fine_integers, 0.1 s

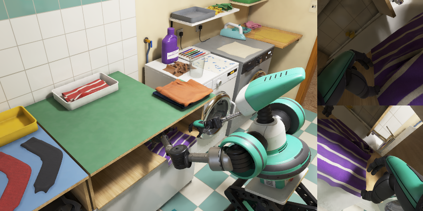R 601 -146 626, 25 0 -97, 97 5 24, 48, tips 15 15 124, 24 79 125, 6 78 125, -10 41 66, -22 39 60. L 772 133 589, 21 0 -98, -98 -1 -21, 51, tips 15 -12 124, 23 -78 125, 6 -78 125, -10 -41 66, -21 -39 59. Base. Camera -225 1017 1791, 59 -58 -55, -70 -71 0
60098,-14618,62648,20355,21342,2489,4816,1516,1533,12408,2373,7865,12500,641,7834,12528,-991,4052,6582,-2174,3933,5976,77197,13262,58933,-21168,20996,-2300,5112,1502,-1201,12418,2325,-7784,12524,646,-7841,12532,-961,-4063,6570,-2150,-3928,5922,0,0,0

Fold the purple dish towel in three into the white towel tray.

62814,-13811,61684,20380,21746,2146,4786,1527,1571,12406,2370,7869,12497,636,7855,12522,-992,4052,6585,-2158,3934,5987,76335,12974,59069,-21483,20939,-2027,4803,1501,-1522,12378,2322,-7791,12521,640,-7774,12515,-963,-4068,6520,-2110,-3931,5838,11,3,0
